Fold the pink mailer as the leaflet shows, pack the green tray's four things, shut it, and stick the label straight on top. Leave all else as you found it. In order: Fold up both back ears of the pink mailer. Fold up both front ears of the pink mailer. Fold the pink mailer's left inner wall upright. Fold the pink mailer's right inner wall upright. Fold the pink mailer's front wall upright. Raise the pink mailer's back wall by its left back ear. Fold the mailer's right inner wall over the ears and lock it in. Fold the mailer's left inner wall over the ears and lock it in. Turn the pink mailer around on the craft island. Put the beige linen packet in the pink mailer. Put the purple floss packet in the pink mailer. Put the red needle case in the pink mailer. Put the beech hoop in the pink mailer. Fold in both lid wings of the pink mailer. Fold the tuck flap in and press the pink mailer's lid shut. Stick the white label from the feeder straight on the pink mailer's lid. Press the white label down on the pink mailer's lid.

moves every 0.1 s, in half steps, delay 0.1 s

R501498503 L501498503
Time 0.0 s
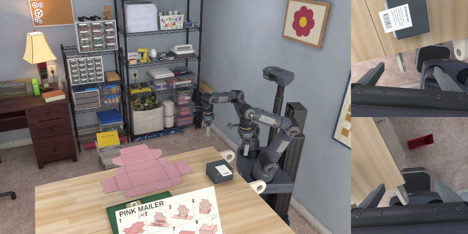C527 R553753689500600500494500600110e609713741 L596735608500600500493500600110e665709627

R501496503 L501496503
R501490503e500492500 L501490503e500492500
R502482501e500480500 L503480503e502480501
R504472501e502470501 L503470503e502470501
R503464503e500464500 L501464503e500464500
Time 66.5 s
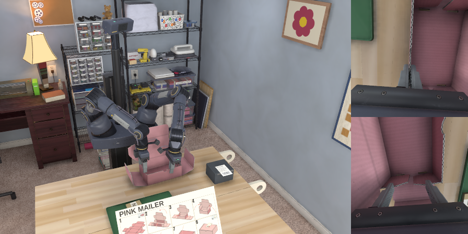C527 R457762598499600501540501408070e394668630 L496767597487599493461501592003e509682675

R498514499
R497514503
hold
hold
L499498502500500500500
hold
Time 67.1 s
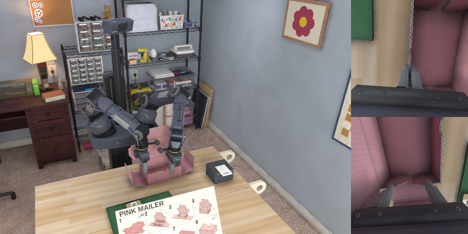C527 R457762598500600500540501408069e395669630 L496767597487599493461501592003e509682675

hold
hold
L499498502500500500500
hold
hold
hold
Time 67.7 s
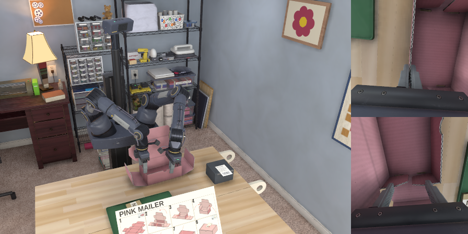C527 R457762598500600500540500408069e394668630 L496767597487599493459501591003e509681675

R497514503498500499494 L499498502500502500540
L499498502500502500540
L499498502500502500540
L497498501500502500537
hold
hold
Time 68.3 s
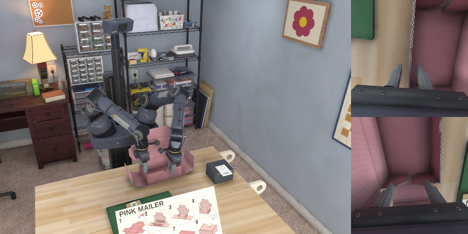C527 R458762598500600500540500408065e394668630 L496767597487599493459501591039e509681675

R496512505
hold
L499494502500504500500
L496476505502508501500
L496456507
L494440504
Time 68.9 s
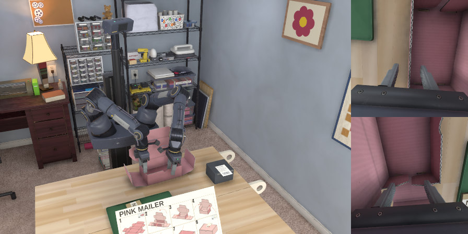C527 R457762598500600500540500408064e394668630 L496766598487599494462500593047e508681675

L500436506500498500500
L510446514503490505500
L521464526508482513500
L530468537510474520500
L535468541511472523500
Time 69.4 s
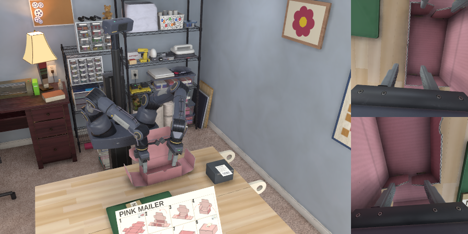C527 R457762598500600500540500408064e394668630 L498752601483598496457496590047e509675679

L538468544511470523500
L536476544511470523500
L538482544513468523500
L540490545513468523500
L540498545511470523500
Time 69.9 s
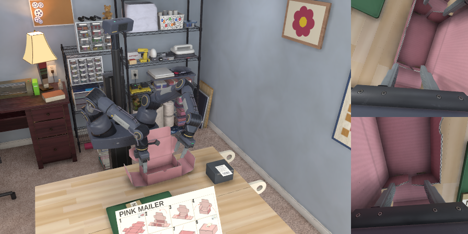C527 R457762598500600500540500408064e394668630 L508745611464593499437476574047e516675688

L540504545511470523500
L542508546511470523500
L542512546511470523500
L542512546511470523500
L542512546512470521500
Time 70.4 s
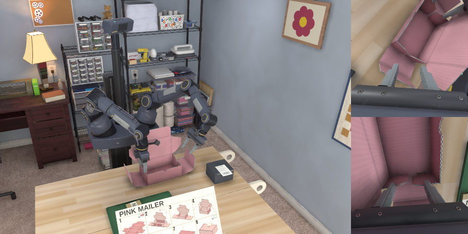C527 R457762598500600500540500408064e394668630 L520747623446584496427455551047e524678696

L540514543512470521500
L538516542513470523500
L535518539513470523500
L532522538511468523500
L525528532511468523500
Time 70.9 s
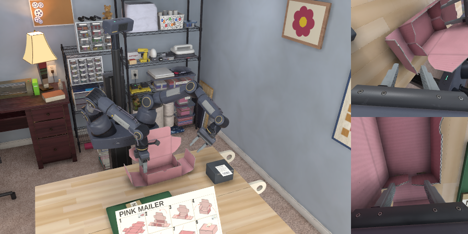C527 R457762598500600500540500408064e394668630 L531751633432572489427436524047e531684704

L514534526511470523500
L504544520511470523500
L493550515511470523500
L485554508511470523500
L480554504512470521500e516534522
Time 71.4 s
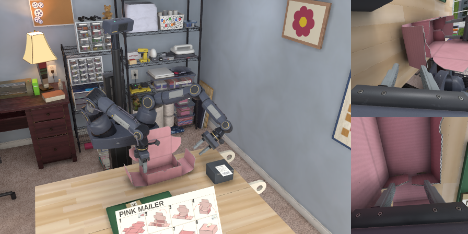C527 R458762598500600500540500409063e394668630 L534761639423559475439420497047e537692710

L474546495511472518500
L472530490508478515500
L481514494503488509500
L491504497
L498498499
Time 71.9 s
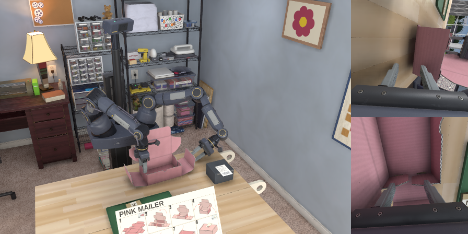C527 R458762598500600500540500409063e394668630 L529771639421550463455413479047e540698714

hold
hold
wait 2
L496498501
hold
hold
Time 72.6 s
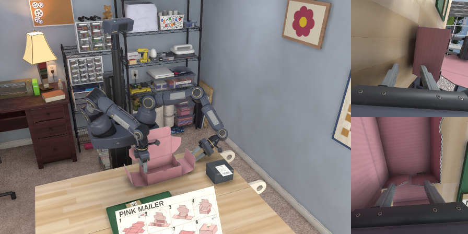C527 R458762598500600500540500409063e394668630 L529771638421550463455413479047e540698714

L494498498
L473498487
L448498472
L434496465
L434494469
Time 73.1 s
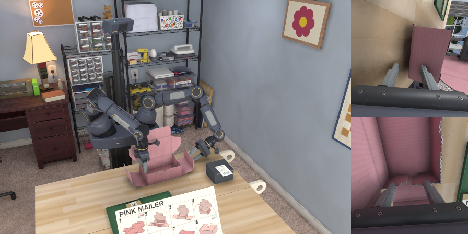C527 R458762598500600500540500409064e394668630 L522771635421550463455413479047e539696713

L441482476502504501500
L450472485506510500500
L465472492509514497500
L477482501512514496500
L484486503515516494500
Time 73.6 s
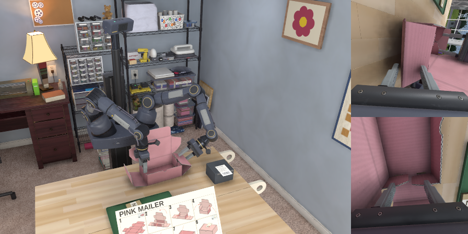C527 R458762598500600500540500409063e394668630 L510766630420552471453415478047e536691708

L484486503517516493500
L482486498520518490500
L479486493523520487500
L478486490523520487500
L476488490523518487500
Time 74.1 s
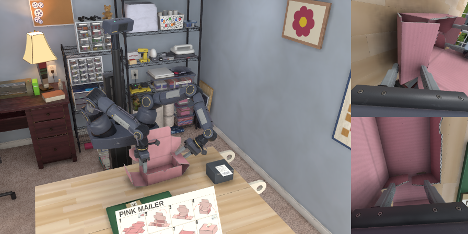C527 R458762598500600499540499408063e394668630 L506763630422562494442424472048e530687699

L478492490524516485500
L478494490522512484500
L478496490522512484500
L480496491522510484500
L478498490521506475500
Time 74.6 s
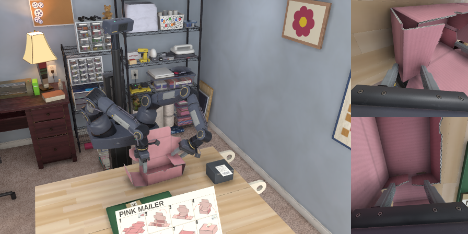C527 R458762598500600499540499408063e394668630 L502761628432571517428439466048e522685686

L476498490519502468500
L480502491516500465500
L485508495517500463500
L491510497517500463500
L494510500518500464500
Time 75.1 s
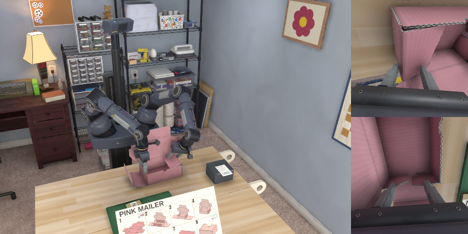C527 R458762598500600500540500408063e394668630 L498762626455584531414469460047e511680678

L494514500518500464500
L496518501516500465500
L496524499511500474500
L497528501506500487500
L497528501
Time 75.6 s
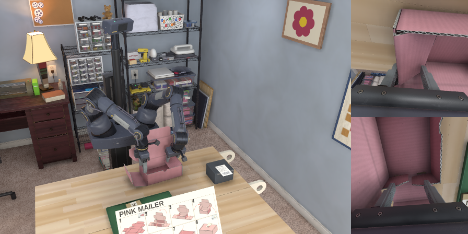C527 R458762598500600500540500408063e394668630 L497767625480588542409499457048e500678670

L497524501
L497514501
hold
hold
L497502501
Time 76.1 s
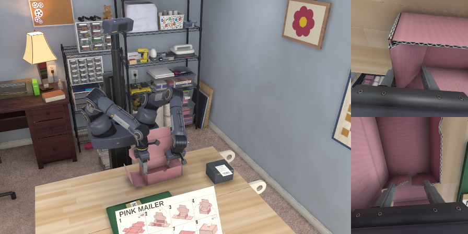C527 R458762598500600500540500408063e394668630 L497771625480588542410500457048e500681669

L499502502500502500490
L503504505500502500460
L508506507500500500500
L514506509
L516504510
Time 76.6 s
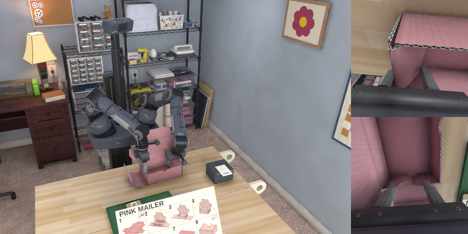C527 R458762598500600500540500408063e394668630 L498772626480588543409500458048e500681669

L515504507
L513502506
L513502506
hold
hold
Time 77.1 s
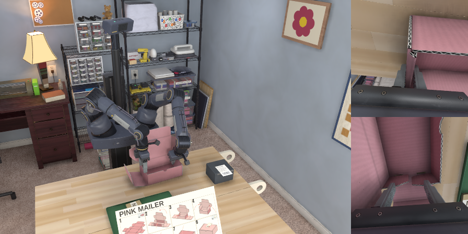C527 R458762598500600500540500408063e394668630 L501773627480588542409500458013e502682670

hold
hold
L497498501500500500496
hold
hold
